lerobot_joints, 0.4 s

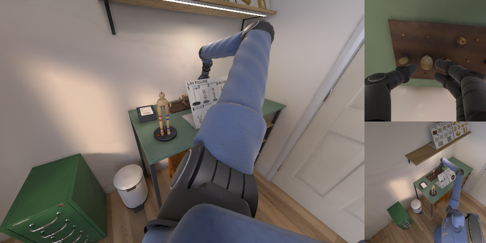R joints 24 121 -57 66 -60 36 11, 258 -1172 78, 16 -14 -98, 67 74 0, 39, tips 0 -31 176, 15 30 178, -15 30 178. Torso joints 521. Base. Head -72 32. Camera 79 -95 459, 26 -80 -54, -95 -31 0
{"j1.pos": 23.6, "j2.pos": 121.5, "j3.pos": -56.8, "j4.pos": 66.0, "j5.pos": -59.7, "j6.pos": 36.4, "j7.pos": 11.0, "grip.pos": 26, "thumb_x.pos": 0.0, "thumb_y.pos": -31.2, "thumb_z.pos": 176.5, "index_x.pos": 15.2, "index_y.pos": 29.8, "index_z.pos": 177.9, "middle_x.pos": -15.2, "middle_y.pos": 30.4, "middle_z.pos": 178.0, "t1.pos": 521.2, "forward.pos": 0.0, "left.pos": 0.0, "turn_left.pos": 0.0, "pan.pos": -71.8, "tilt.pos": 32.0}

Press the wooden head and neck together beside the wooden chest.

{"j1.pos": 25.4, "j2.pos": 120.5, "j3.pos": -58.4, "j4.pos": 67.1, "j5.pos": -58.6, "j6.pos": 34.5, "j7.pos": 11.8, "grip.pos": 26, "thumb_x.pos": 0.0, "thumb_y.pos": -30.5, "thumb_z.pos": 176.4, "index_x.pos": 15.2, "index_y.pos": 30.3, "index_z.pos": 178.0, "middle_x.pos": -15.2, "middle_y.pos": 30.7, "middle_z.pos": 177.9, "t1.pos": 521.3, "forward.pos": 0.0, "left.pos": 0.1, "turn_left.pos": 0.0, "pan.pos": -71.8, "tilt.pos": 32.0}
